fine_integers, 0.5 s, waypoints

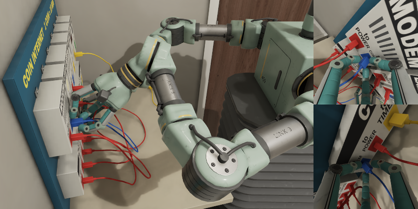R 701 16 953, 77 18 -61, -59 -14 -79, 28, tips 0 -19 145, 20 12 146, -20 12 146. L 648 219 1112, 77 21 -61, 59 15 79, 27, tips 0 18 144, 20 -11 147, -20 -11 147. Base. Camera 450 704 1504, 1 -81 -58, -100 -2 0
70137,1558,95337,-18263,14420,-7104,2778,0,-1926,14453,1988,1185,14636,-2011,1173,14638,64838,21912,111191,14834,19116,9517,2661,0,1836,14448,1973,-1147,14650,-1976,-1124,14674,0,0,0

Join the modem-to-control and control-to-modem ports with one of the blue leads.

67380,812,97327,-18472,14597,-6925,3292,0,-2730,14818,1888,1085,14636,-1958,1115,14641,62183,21278,113338,14943,19359,9279,3005,0,2569,14796,1982,-1171,14668,-1858,-1057,14625,2,-1,0
